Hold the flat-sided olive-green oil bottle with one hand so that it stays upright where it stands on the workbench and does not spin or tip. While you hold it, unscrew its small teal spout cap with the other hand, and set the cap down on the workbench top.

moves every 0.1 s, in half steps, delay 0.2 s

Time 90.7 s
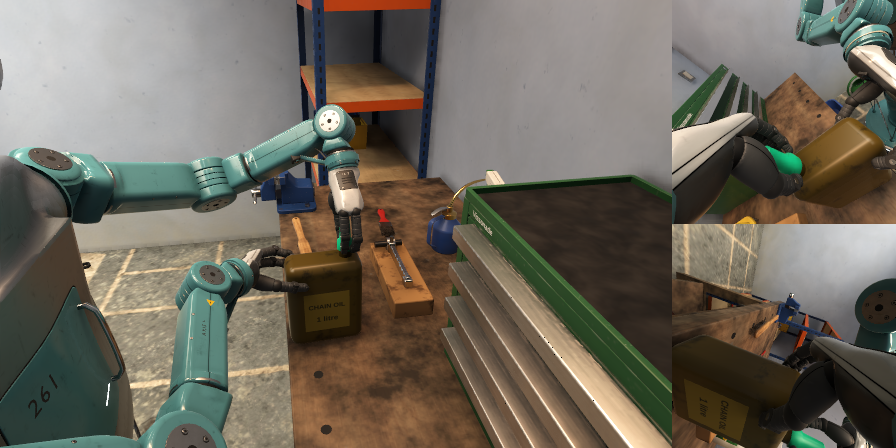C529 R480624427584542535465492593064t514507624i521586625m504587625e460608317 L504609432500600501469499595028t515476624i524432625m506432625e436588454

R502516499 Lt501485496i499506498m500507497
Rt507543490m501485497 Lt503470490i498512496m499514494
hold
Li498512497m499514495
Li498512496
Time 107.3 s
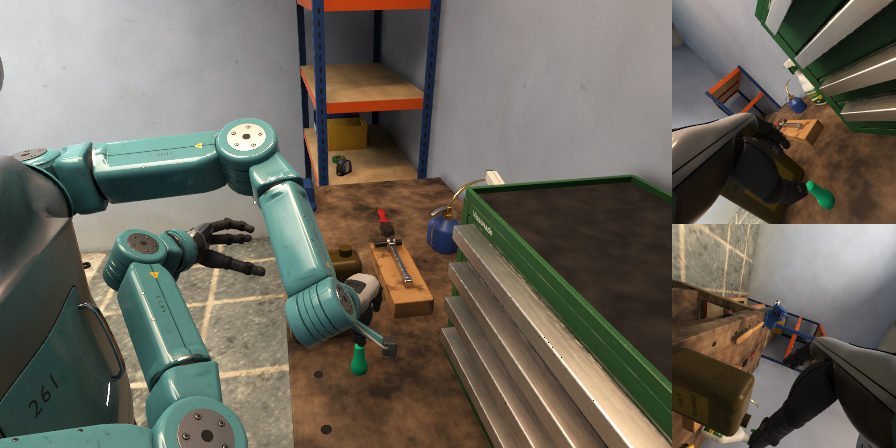C529 R463604416583542536464492593096t515487623i521602625m504606625e466602316 L513626394510594532471534411052t516487624i523420625m507419625e468559412

hold
hold
hold
hold
hold
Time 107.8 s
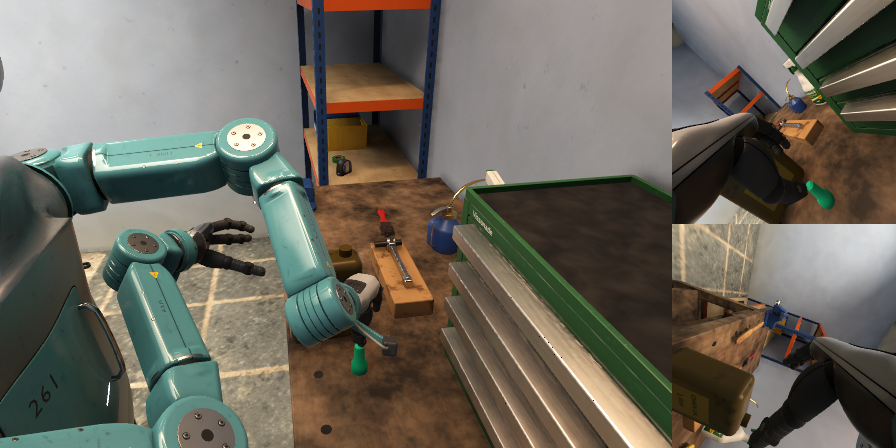C529 R463604416584542536464492593096t515487623i521602625m504606625e466602316 L513626394510594532471534410052t516487624i523420625m507419625e468559412

hold
hold
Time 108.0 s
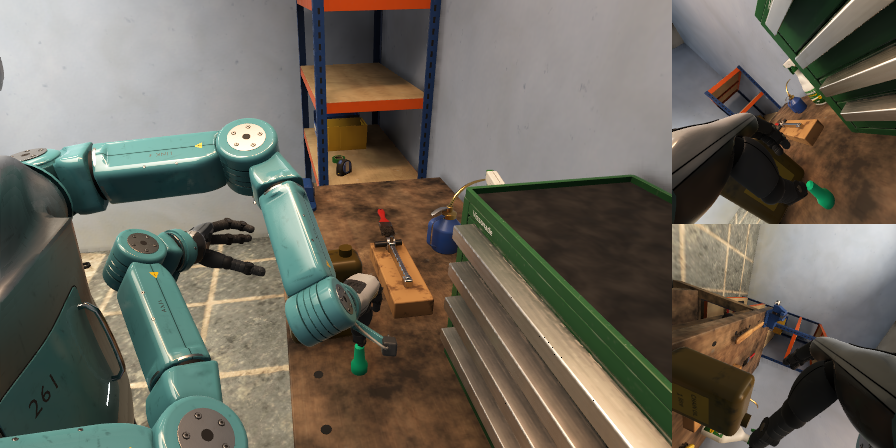C529 R463604416584542536464492593096t515487623i521602625m504606625e466602316 L513626394510594532471534410052t516487624i523420625m507419625e468559412

L500500500
hold
hold
hold
hold
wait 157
done
